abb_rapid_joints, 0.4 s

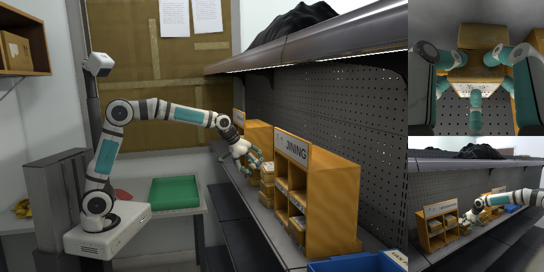R joints -32 13 93 -4 42 -28, 616 340 83, 47 24 -85, 34 84 43, 57, tips 0 -31 144, 29 -10 143, 28 34 146, -20 28 143, -41 -16 146. Torso joints 621. Base. Camera 786 -820 479, -31 93 -21, 95 31 -6
MoveAbsJ [-32.5,13.2,93.1,-4.3,41.9,-28.4], vmax, fine, tool0;
g_MoveTo 57.4;
Set_thumb [0.0,-31.5,143.6];
Set_index [28.7,-10.3,143.4];
Set_middle [28.0,33.9,146.4];
Set_ring [-20.5,28.0,143.4];
Set_little [-41.0,-16.2,146.4];
Set_torso [621.1];
Set_base [0.0,0.0,0.0];

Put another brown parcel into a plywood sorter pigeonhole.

MoveAbsJ [-32.4,10.7,92.8,-3.9,45.5,-29.0], vmax, fine, tool0;
g_MoveTo 41.3;
Set_thumb [0.0,-31.1,143.5];
Set_index [26.0,-8.9,142.8];
Set_middle [15.9,22.1,142.3];
Set_ring [-15.7,22.3,142.0];
Set_little [-25.9,-8.5,142.2];
Set_base [0.1,0.1,0.0];
